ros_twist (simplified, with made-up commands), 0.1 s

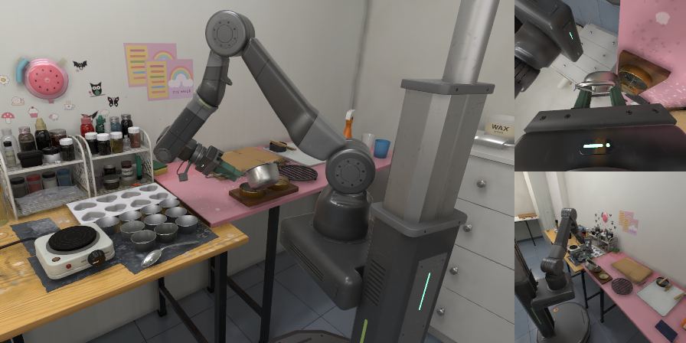R 363 189 899, -30 -82 -49, 77 10 -63, 31. Base. Camera -545 560 1292, 84 -41 -36, -42 -90 5

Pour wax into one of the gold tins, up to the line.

twist: {linear: {x: -0.010, y: -0.002, z: -0.007}, angular: {x: 0.11, y: -0.52, z: 0.01}}
gripper: {position: 0.000}
cmd_vel: {linear: {x: 0.000, y: 0.000}, angular: {z: 0.00}}
